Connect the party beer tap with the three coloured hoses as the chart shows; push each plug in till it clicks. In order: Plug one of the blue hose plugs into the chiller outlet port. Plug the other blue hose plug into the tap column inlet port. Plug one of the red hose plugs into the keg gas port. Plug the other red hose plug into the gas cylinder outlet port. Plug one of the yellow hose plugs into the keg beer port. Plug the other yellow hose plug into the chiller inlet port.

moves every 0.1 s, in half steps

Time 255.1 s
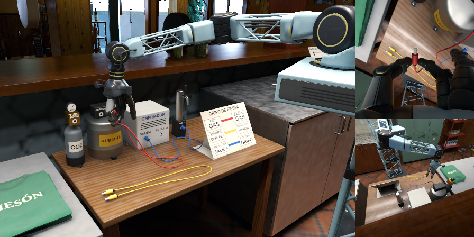C521 R438615547496600495540507591012t500482676i530595676m500517677r470595676e548524584

R531436588497540498500e554472539
R531438588497540498500
R527440588498540499500
R516450594498540499500
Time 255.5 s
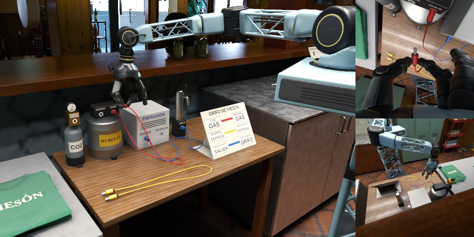C521 R444603565494600494565508576012t500482676i530595676m500517677r470595676e559517592

R498466598498538499500
R471496598498534499500
R450518594500528500500
R439532585500516500500
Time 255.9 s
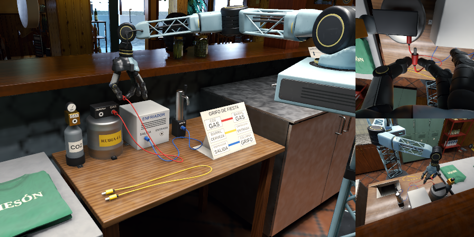C521 R438603586494600494580509559012t500482676i530595676m500517677r470595676e558517591

R439532581502506501500e437536461
R449528568
R461524549
R479526525
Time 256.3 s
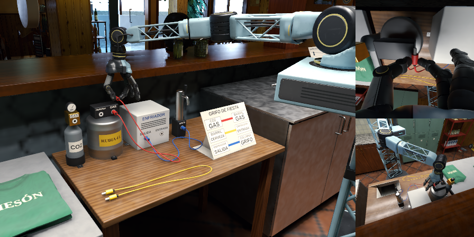C521 R428608598494600493581509558012t500482676i530595676m500517677r470595676e547523583

R492530507505500503500
R500524500512502511500
R501510498520504522500
R503512499524506527500
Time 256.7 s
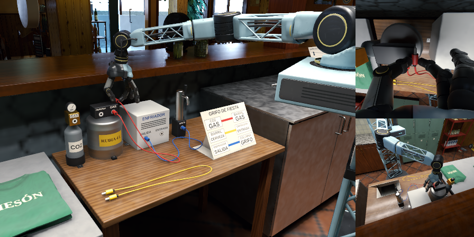C521 R428611599484599503582511557012t500482675i530595676m500517677r470595676e551523586

R502514497523506529500
R500516496523504529500
R500516496524504527500
R500518496524506527500e537502520
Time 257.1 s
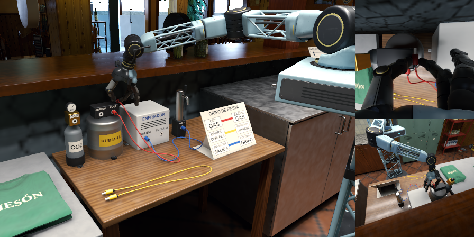C521 R428611599465591521581518556012t500483675i530595676m500518678r470595676e563519593

R499518493522506526500
R499520493522504526500
R497520494520504525500
R497518494514502517500
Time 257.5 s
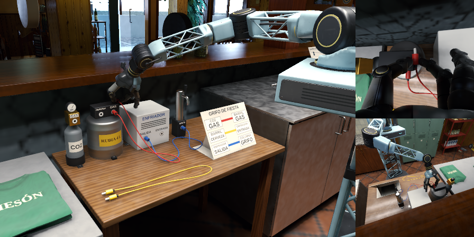C521 R428612599450579535579525556012t500484674i530595676m500519678r470595676e570521597

hold
hold
R496514495501500498500
hold
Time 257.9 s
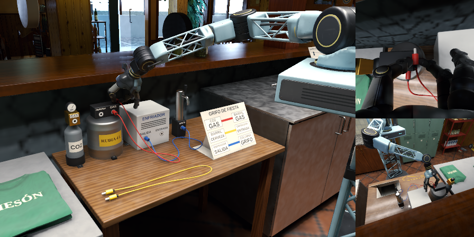C521 R428612599449578537579525556012t500484674i530595676m500519678r470595676e571521597

hold
R495514497497500501500
R495514497495500504500
R496516495493498508500
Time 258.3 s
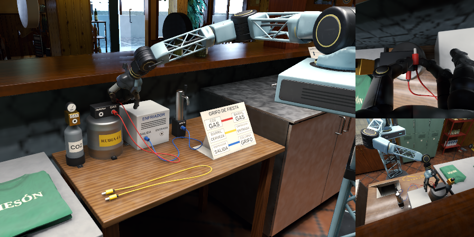C521 R428612599447577535578528555012t500484674i530595676m500519678r470595676e572522598

R496514495493498508500
hold
hold
R494512494t500507497i500502499m500482493r500502499
Rt500517493i500505497m500467485r500506497
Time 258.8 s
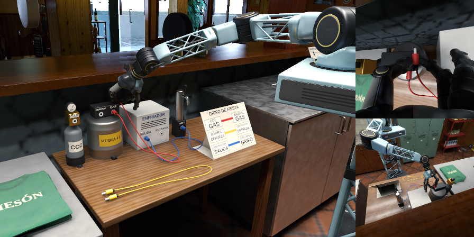C521 R429612599445576533577532555012t500484674i530595676m500519678r470595676e575524599

Rt500527485i500504498m500453472r500505498
Rt500528485i500501500m500452471r500501500
Rt500528485i500498501r500497501
Ri500496502m500452471r500496502
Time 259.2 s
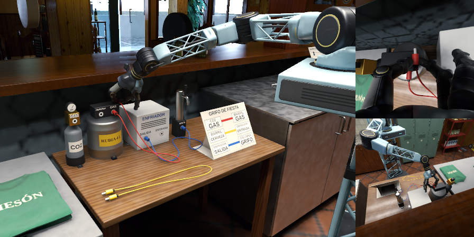C521 R428612599445576533577532555010t500485674i530598675m500519677r470598675e575524599

hold
hold
R500490491499500497500
R507470483500500496500
R517466457505502491500e492468498
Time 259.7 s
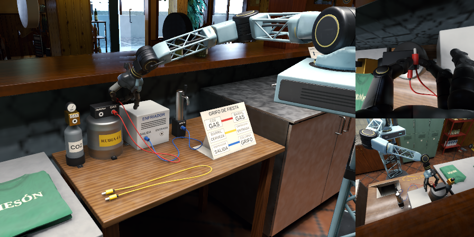C521 R429610597446577533578531555010t500485674i530595676m500518677r470596676e575521599

R527482426508504486500
R506504403509506484500
R479516399510506483500e406490455
R459522397509506480500e390502439
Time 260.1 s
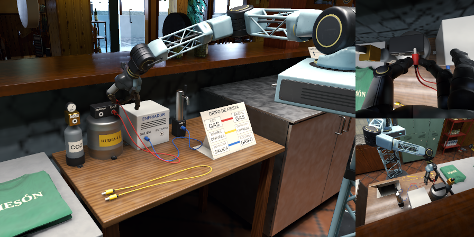C521 R430609580455580539582520554010t500485674i530595676m500518677r470596676e564517594

R453524399509506480500e385506431
R449522398510506483500e384508420
R449526398510506483500e387514412
R447518402508504486500e396510410
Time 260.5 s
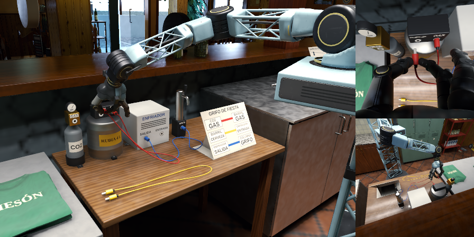C521 R420614560467582546586506551010t500485674i530595676m500518677r470596676e541519579

R451526402506504490500e411522414
R448524405e424526419
R446526413e434530422
R442524447
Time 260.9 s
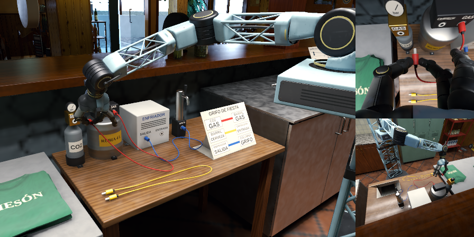C521 R409619541472583549587500549010t500485674i530595676m500518677r470596676e524524562

R442524486
R452520517
R466510529
R484500525
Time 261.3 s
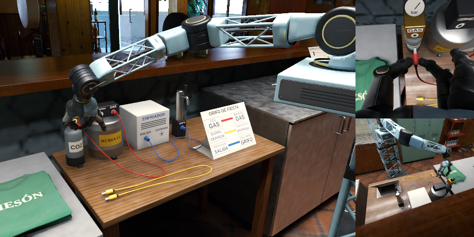C521 R399623541473583549587500549010t500485674i530595676m500518677r470596676e518528554

hold
hold
hold
hold
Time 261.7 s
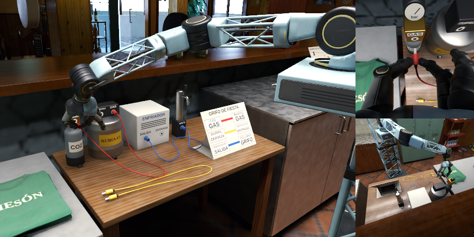C521 R399623543472583549587500549010t500485674i530595676m500518677r470596676e518528554

hold
hold
R495498509503498499500
R490496517
R489496519
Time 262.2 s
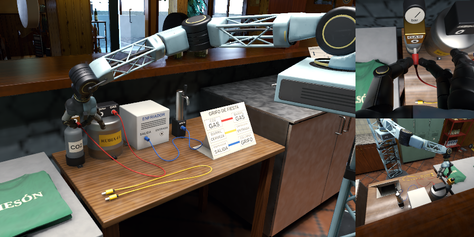C521 R398623544472582549586500550010t500485674i530595676m500518677r470596676e518528554

R490498517
R492498514499498502500
R493498508
hold
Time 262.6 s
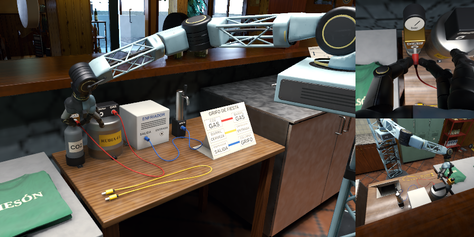C521 R396623547471582549586500551010t500485674i530595676m500518677r470596676e518528554

R500500500
hold
hold
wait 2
R499500502
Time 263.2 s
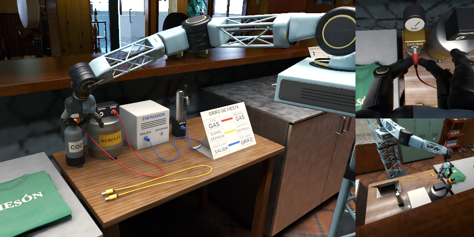C521 R396623547471582549586500551010t500485674i530595676m500518677r470596676e518528554

R497500505
R490500513500502500500
R486498517
R486498517
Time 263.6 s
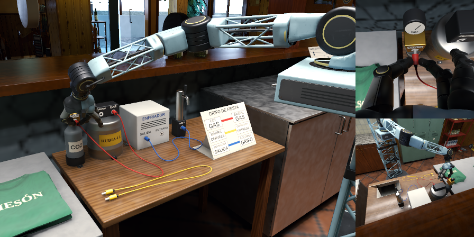C521 R394623549471583549586500550010t500485674i530595676m500518677r470596676e518528553

R488498518
R489500517
R489498517
R488498518
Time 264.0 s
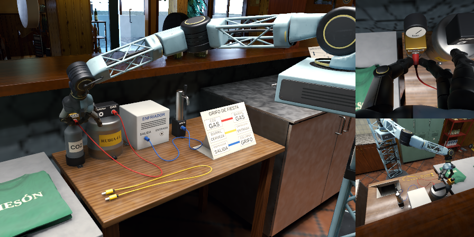C521 R393623550472583549587500550010t500485674i530595676m500519677r470596676e517529552

R488498518
R488498521
hold
hold
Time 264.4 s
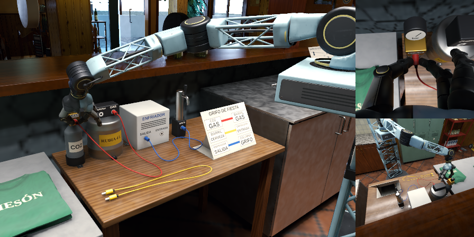C521 R392623551472583548587500550010t500486674i530595676m500519677r470596676e517529551

R493498512
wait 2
R495498509
R499498506
R501498503e503506504
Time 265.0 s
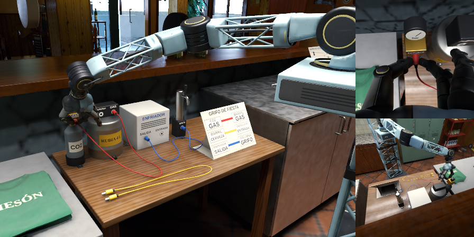C521 R393623551471583549587500550010t500485674i530595676m500518677r470596676e517529552

R503498499
R503500499
hold
hold
Rt500515493m500474488
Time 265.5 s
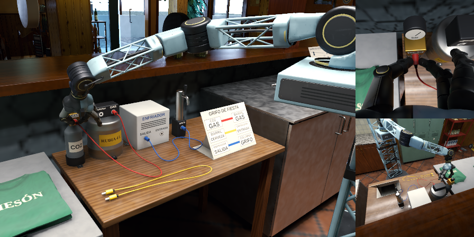C521 R393623551471582549586500550010t500485674i530595676m500518678r470596676e517530552

Rt500500499m500499500
Rt500499500m500501500
hold
Rt500500499
Rt500499500m500500499
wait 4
R506492494m500499500
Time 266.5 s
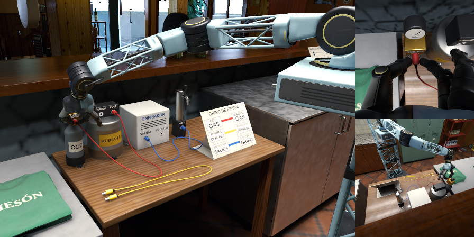C521 R393623551471582549586500550016t500482674i530595676m500521678r470596676e518530552

R517480482
R530478466499494497500
R545486452499486493500t500498500i500508496r500508496
R554496443497476489500t500497501i500517491r500517491
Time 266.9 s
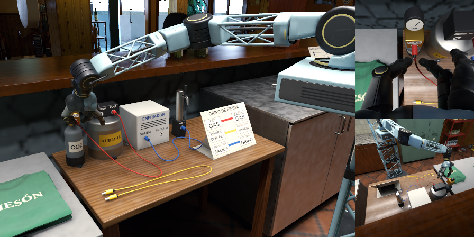C521 R399619544470583548584499554016t500482674i530597675m500521677r470597675e520525556

R558506441494468485500t500496501i500517490r500517490
R559512444494466483500i500516489r500516489e528494536
R556516444494464483500i500513490r500512491
R556518444494464483500t500498501i500510492r500510492
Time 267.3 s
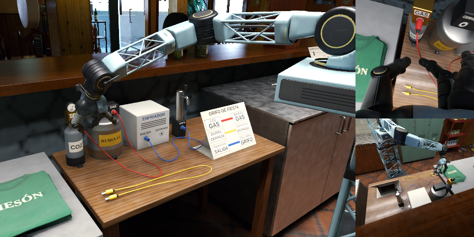C521 R410622532469587537568493573019t500478675i530618663m500521677r470618663e525523564

R554516443495464484500i500506495r500506495
R556518444494464483500i500503497e520500522
R556520444494462483500i500502498r500502498
R556520444494464483500
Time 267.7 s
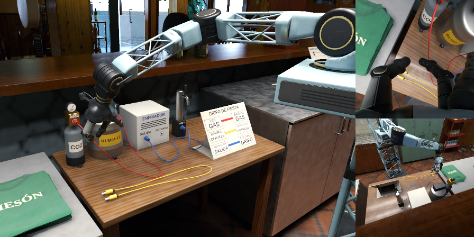C521 R422626520471592526546490588020t500477676i530624657m500521677r470624658e529522568

R556516444494464483500
R555520442494464483500r500503497e510502510
R553520445494464483500e506506506
R552524447494464483500e503514502
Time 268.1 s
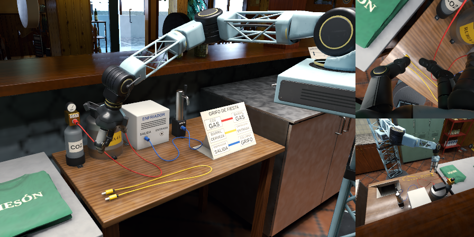C521 R433629508476596516521489597020t500477676i530624657m500521677r470622659e531522570

R552534449494464483500
R544548458495464484500
R529562473494464485500
R514572492494464483500e498546492
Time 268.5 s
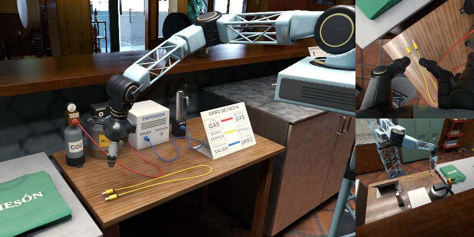C521 R442639499484598507493492599020t500477676i530624657m500521677r470622659e531526569

R498578508494464483500
R487578520494464485500
R480574528494464485500
R479568530496468486500
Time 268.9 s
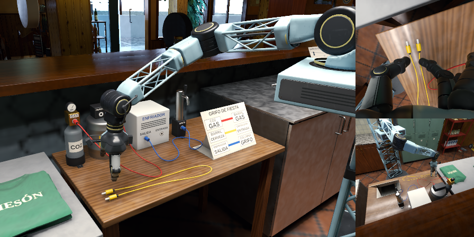C521 R441655502495600500467498594020t500477676i530624657m500521677r470622659e529536565

R479558525497472489500
R487540516498480492500
R493518508499490497500
hold
